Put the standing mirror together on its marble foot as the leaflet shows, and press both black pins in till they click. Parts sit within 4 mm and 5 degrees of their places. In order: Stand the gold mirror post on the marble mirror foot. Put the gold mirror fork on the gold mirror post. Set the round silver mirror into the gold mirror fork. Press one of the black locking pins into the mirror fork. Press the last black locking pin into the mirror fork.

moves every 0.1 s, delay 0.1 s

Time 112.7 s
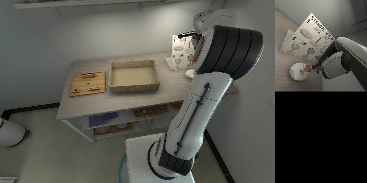C554 R604621429537593497521494598000t522552676i523582678m509564589r486561579l469559573e545541302

R499499499
hold
R499499498
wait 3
R500500497
R501502495
R501503495
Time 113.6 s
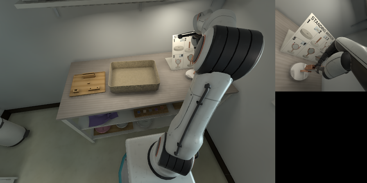C554 R603621429537593497521494598000t522552676i523582678m509564589r486561579l469559573e545541302

R500503498
R499503499
R499503499
R500502499
hold
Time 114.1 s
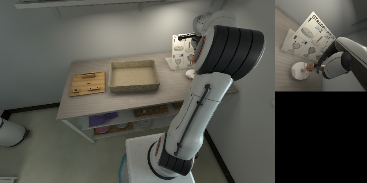C554 R604623428537593497521494598000t522552676i523582678m509564589r486561579l469559573e545541302

hold
hold
R497502498499500497500t504521493i502480493
R494504498498500494500t505530488i504471488m500500501
R491505498498500492500t506531488
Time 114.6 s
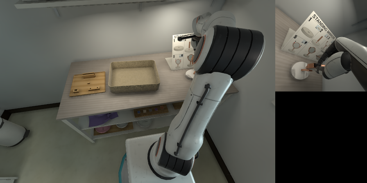C554 R603624428539592497521495598000t522552676i523582678m509564589r486561579l469559573e544541302

R491505497498500491500i505470487
R491506497498500491500t505531488i506470487
R491506498498500492500
R494505498499500494500t508530488i496469485m500500499
R497506498501500496500t511531488i506471488
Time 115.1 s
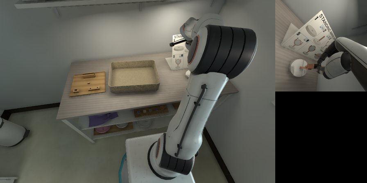C554 R599626427552585494520495598000t518553676i522582678m509564590r486561579l469559573e541541302

R500507498
R501507498501500499500
R501508498i497469486
R500508498500500500500
Rt511530488i497469485
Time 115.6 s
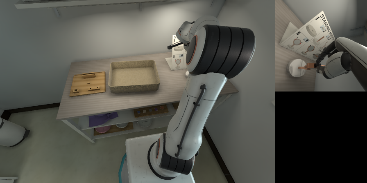C554 R599627427556583496520492598000t519554676i531581678m509564589r486561579l469559573e540540302

Rt514530488
Ri500470486
R502507498500500500500
R503508497505501499500t515531487i502471487
R504510496510501498500
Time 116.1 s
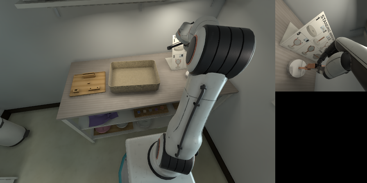C554 R599627427556583497519491598000t518553676i526582678m509564589r486561579l469559573e540540302

R503512496509500498500t507530488
R502515497
R503516499
R503512499
hold
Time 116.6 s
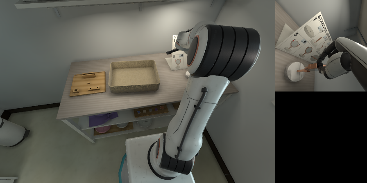C554 R599630427558581506519479596000t510557674i529580677m509564589r486561579l469559573e540539300

R502509498t516527490
hold
Rt514526490
hold
R503504498498500502500t513521493i497478491l500501499
R506495498498500505500t513516495i497482493
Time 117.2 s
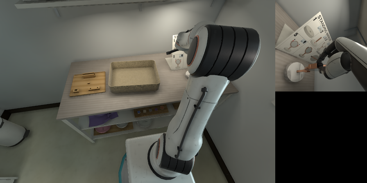C554 R599630427558581506519479596000t510557674i529580677m509564589r486561579l469559573e540539300

R509489499498500507500t514514496i499485494
R510486501498499508500t514513497i501487495
R507488501499499507500t512512497i501488496
R505489501500499505500t508511497i501489496
R503491500500499503500t502506498i501494498
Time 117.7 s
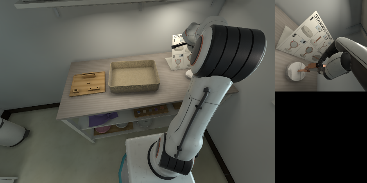C554 R602626427549587503520485597000t514552676i523582678m509564589r486562579l468560572e542539299

R501494499500500502500t497501500i500499500
R500498499t498500500i501500500
Rt499500500i500501500
R500499499t500499499i500502499
Rt500497499i499503499
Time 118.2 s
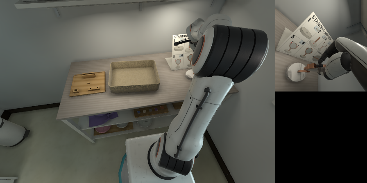C554 R603624428546589504520486597002t512551676i524584678m509564589r486562579l468560572e542539299

Rt505488500i499510500m500500503r500499502l500499502
Rt507485501i499514500m500498510r500497509l501497507
Rt507488501i499509500m500499507r500498506l501498505
Rt504495501m499499511r500498509l501498507
Ri499500501r500498507l500500504
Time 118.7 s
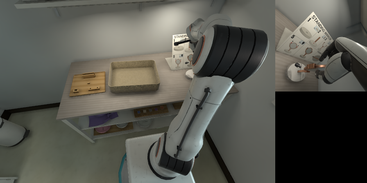C554 R603624428546589504520486597023t519536676i522598677m509562597r486559586l469557577e542539299

Rm500499505r500498505l500500502
Rt501500500m500500503r500500503l501500502
hold
hold
Rl500499502
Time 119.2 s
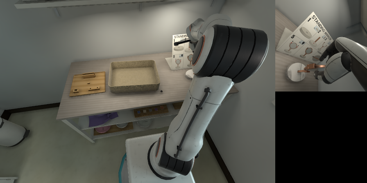C554 R603624428546589504520486597024t521535677i522599679m509561605r486557594l469557583e542539299

hold
Rl501499501
hold
hold
hold
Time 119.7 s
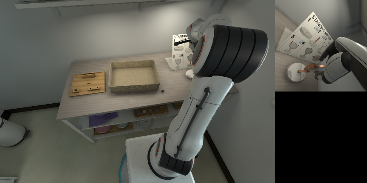C554 R603624428546589504520486597024t521535677i522599679m509562605r486557594l470555584e542539299

hold
hold
R500498499
hold
R500496499
R499489499
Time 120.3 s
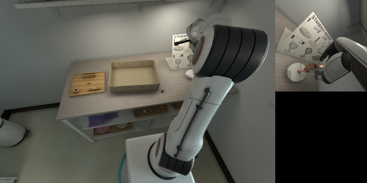C554 R603623428546589504520486597024t521535677i522599679m509562605r486557594l470555584e542539299

R498481499
R492478498502503500500
R485482496504508501500
R478490495505515502500
R473497495506521502500
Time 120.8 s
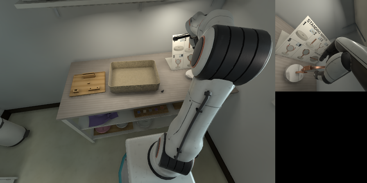C554 R600615427545589504526483595024t521535677i522599679m509562605r486557594l470555584e540538295

R473501494507525502500
R474503493506527503500
R477504492505528505500
R479505491504528507500
R482505488503527508500
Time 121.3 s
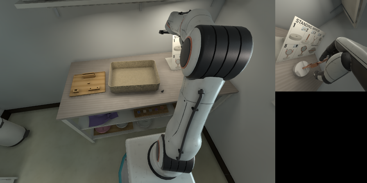C554 R586616423538592497566475571024t521535677i522599679m509562605r486557594l470555584e535539299

R486504486502526508500
R489503484501527510500
R491503482500527512500
R493502481499526513500
R495502480498525514500
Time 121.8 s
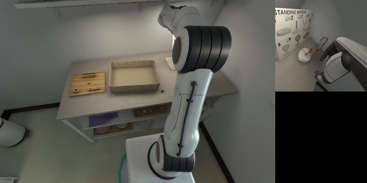C554 R578618415516598489595487527024t521535677i522599679m509562605r486557594l470555584e534543307

R496502481497525515500
R496502481496524516500
R494502482496524517500
R493503482495523518500
R492504483494523518500
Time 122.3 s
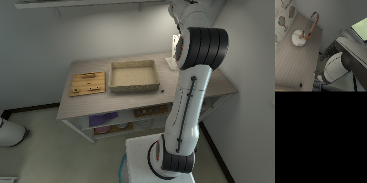C554 R573619405482597486597515481024t521535677i522599679m509562605r486557594l470555584e538546314

R492505484493522518500
R491507484493522519500
R490508485492522519500
R490510485491521520500
R490512486491521520500
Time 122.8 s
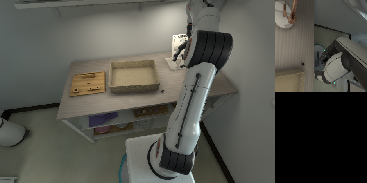C554 R567622398450586491575538445024t521535677i522599679m509562605r486557594l470555584e547551319

R490514487490521519500
R490516487489521518500
R491519488489521517500
R491520488489521517500
R491521489488521516500
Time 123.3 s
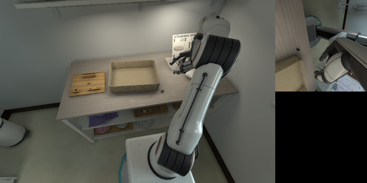C554 R560629392423564504532543416024t521535677i522599679m509562605r486557594l470555584e557556321

R493522490487521514500
R493523490486523512500
R493524490486523511500
R494525491487523509500
R494527492486525506500
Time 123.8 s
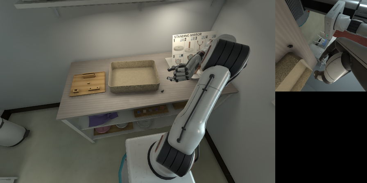C554 R554641388415545528479521404024t521535677i522599679m509562605r486557594l470555584e565559321

R494528492486525503500
R495531492486525501500
R496535494487522499500
R497536496489518497500
R497532497493511497500
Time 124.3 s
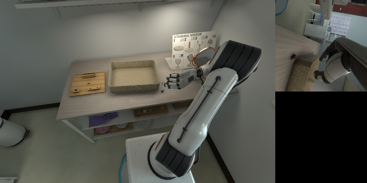C554 R552658386431551552439496421024t521535677i522599679m509562605r486557594l470555584e568558317

R499523497497504498500
R500513498
R500504499
R500500499
hold
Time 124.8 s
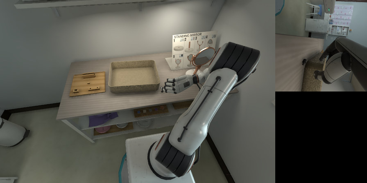C554 R552670386437556555431493428024t521535677i522599679m509562605r486557594l470555584e570560319

R500500499
R499507499
R497515499
R497518498500499499500
R498517498
R498515499
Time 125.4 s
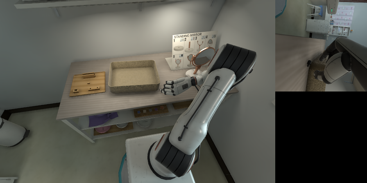C554 R551676385437556554432493427024t521535677i522599679m509562605r486557594l470555584e571563321

R499513499
R500511499
R500510499
R500506499
hold
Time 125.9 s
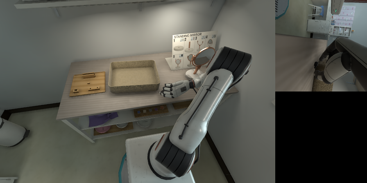C554 R551683386437556554432493427024t521535677i522599679m509562605r486557594l470555584e573567324

hold
hold
R499500499500501500500
R499501499
R499502500
R499504500
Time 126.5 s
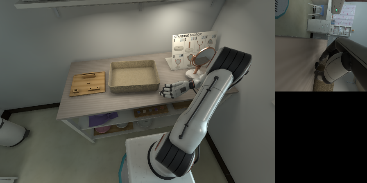C554 R551683385438556554431493428024t521535677i522599679m509562605r486557594l470555584e573567324

R499504499
R500503499
R500498499
Rt503499500
hold
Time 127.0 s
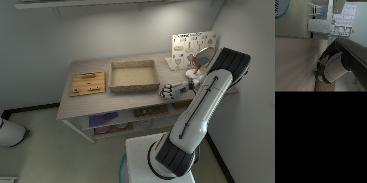C554 R551685386438556555431493428024t520535676i522599679m509562605r486557594l470555584e574568324

hold
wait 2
R499500499500500501500t500504500i500493499
Rt500510500
R500499500
Rt501503500i500496500
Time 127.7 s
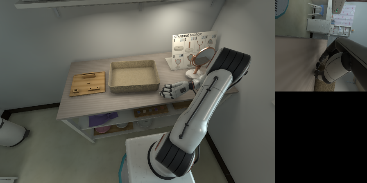C554 R550685385437556554431493428018t521539676i522594678m509562605r486557594l470555584e574568324

Rt500502500
Ri500496500
Ri500498499m500500499r500500499
Rt500502499i500498499m500500496r500500496l500501497
Rt500504499i500497499m500499495l500500496
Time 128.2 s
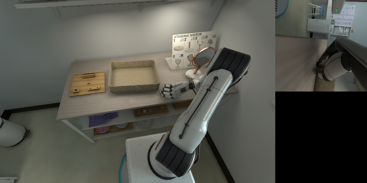C554 R551684386437556554431493428011t521543677i522590678m509562605r486557594l470555584e574568324

Rm500500495r500500496l500500496
R500500499m500500496r500501496l500501497
R503500500500502500500m500501497
R505499502500504500500
R507499503500505500500r500501499
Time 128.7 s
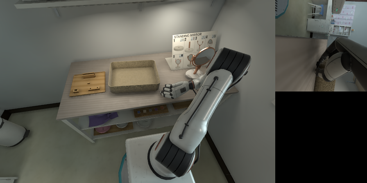C554 R551685386438556555430492429010t521544676i522590678m509562598r486558587l469557579e574568324

R507499503500505500500
R507499503501505500500
R507499503501504500500
R507499503500504500500
R507499503500505499500
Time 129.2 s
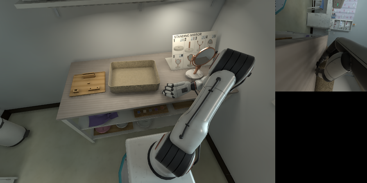C554 R555684388443555560424492435010t521544676i522589678m509563598r486559587l469557578e576568323

R507499503500505499500
R506499503500505500500
R506500503500505500500
R507499503500505500500
R507499503500504500500
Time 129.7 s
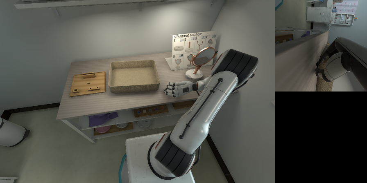C554 R559685391449556565419492442010t521544676i522590678m509563598r486559587l469557578e577568321

R506499504501504500500
R506500503501505499500
R507499503500505499500
R507499503500505500500
R507499503500505500500
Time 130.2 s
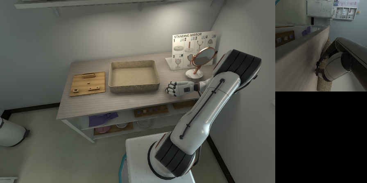C554 R564684393455556569414493449010t521545676i522590678m509563598r486559587l469557578e578567320

R506500503500504500500
R505499503500504500500
R503499501
hold
hold
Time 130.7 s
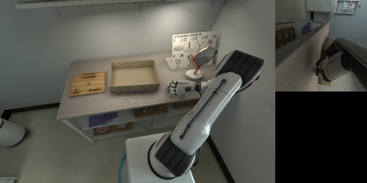C554 R567684395459556572411492456010t521545676i522590678m509563598r486559587l469557578e579567319

hold
Rt501501500i500499500
Rt499500500i500499500
Rt500499500i500501500
Rt500498500i500502500
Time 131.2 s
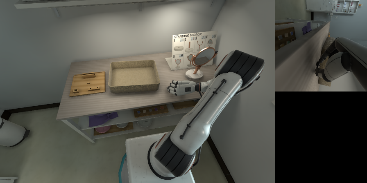C554 R567684395459556572411492456011t521544676i522590678m509562598r486559587l469557578e579567319

R500499500t500498500i500503500
Rt500497500i500503500
Rt500493500i499505500m500500503r500499502l500500502
Ri499505500m500499505r500498504l501499503
Rt501496500m500499505r500498504l501498504
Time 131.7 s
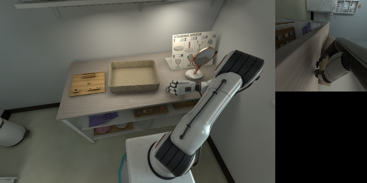C554 R567684395459556572411492456020t521538676i522595678m509562599r486558588l469557580e579567319

Rt501498500m500500503r500500503l501499503
R499499499m500500503r500500503l500500503
R499498499
R499492499501500499500
R500483499501499499500
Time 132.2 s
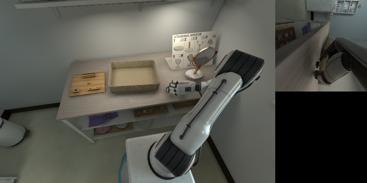C554 R567684395460556572411493456023t521535676i521598678m509561605r486557593l470556584e579567319

R500480500502496497500
R500485500504491494500
R499490501505487491500
R499492501505487491500
R499491500506487490500
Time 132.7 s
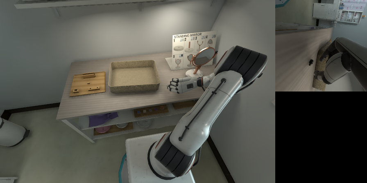C554 R567677395456556571416503445024t521535676i521598678m509561605r486557593l470556585e575562317

R499491500506487488500
R498491500505487488500
R498492500503488488500
R499493500503488487500
R498493500502488487500
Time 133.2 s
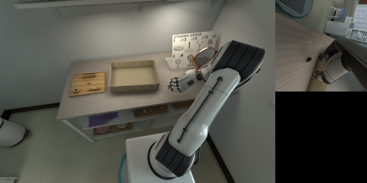C554 R566672395452560564437528427024t521535676i521598678m509561605r486557593l470556585e569557316

R498493500501489487500
R498494501501490487500
R497496500500489486500
R497497500498489486500
R497497500497490487500
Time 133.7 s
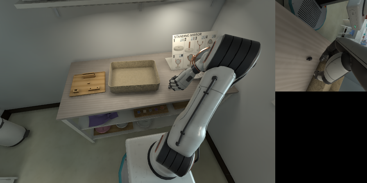C554 R566670395455570555463542417024t521535676i521598678m509561605r486557593l470556585e561552314

R497498501497490486500
R497499501496490486500
R497499501495490486500
R497500501494490486500
R497501501493489486500
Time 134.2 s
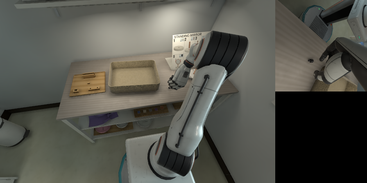C554 R566670395466584542491542410024t521535676i521598678m509561605r486557593l470556585e553550315

R497502501492489487500
R497503501492490488500
R497504501492490488500
R497504501492490488500
R497504501492490488500
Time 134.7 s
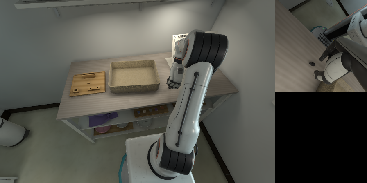C554 R565672395480595524519527406024t521535676i521598678m509561605r486557593l470556585e546553322

R497504501491490489500
R497505501491490489500
R497506501491490489500
R497505500492491491500
R498504500494493494500
